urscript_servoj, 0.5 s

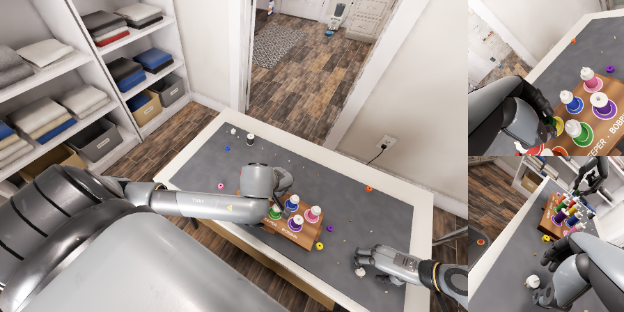R joints 15 75 -49 116 96 -42 -59, 402 -238 66, 0 1 -100, 14 99 0, 40, tips 17 18 124, 26 75 124, 6 75 124, -13 41 67. L joints 7 43 -53 130 1 -74 55, 428 85 145, 0 1 -100, -98 22 0, 14, tips 17 -31 124, 25 -62 124, 6 -60 124, -14 -43 57. Torso joints 777. Camera 112 40 724, 51 34 -79, 55 -83 0
servoj([0.2674, 1.3177, -0.8555, 2.0183, 1.6677, -0.7284, -1.0307]) # right
rq_move(148) # right
set_thumb([0.017, 0.018, 0.124]) # right
set_index([0.026, 0.075, 0.124]) # right
set_middle([0.006, 0.075, 0.124]) # right
set_ring([-0.013, 0.041, 0.067]) # right
servoj([0.1224, 0.7485, -0.9173, 2.2703, 0.0095, -1.2894, 0.9526]) # left
rq_move(219) # left
set_thumb([0.017, -0.031, 0.124]) # left
set_index([0.025, -0.062, 0.124]) # left
set_middle([0.006, -0.060, 0.124]) # left
set_ring([-0.014, -0.043, 0.057]) # left
set_torso([0.777])

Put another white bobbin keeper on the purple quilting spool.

servoj([0.2658, 1.3112, -0.8578, 2.0076, 1.6695, -0.7311, -1.0435]) # right
set_thumb([0.017, 0.019, 0.124]) # right
set_ring([-0.013, 0.040, 0.066]) # right
servoj([0.1159, 0.7338, -0.9577, 2.2693, -0.0148, -1.2651, 0.9385]) # left
rq_move(255) # left
set_thumb([0.017, -0.038, 0.122]) # left
set_index([0.025, -0.059, 0.123]) # left
set_middle([0.006, -0.056, 0.123]) # left
set_ring([-0.013, -0.043, 0.057]) # left
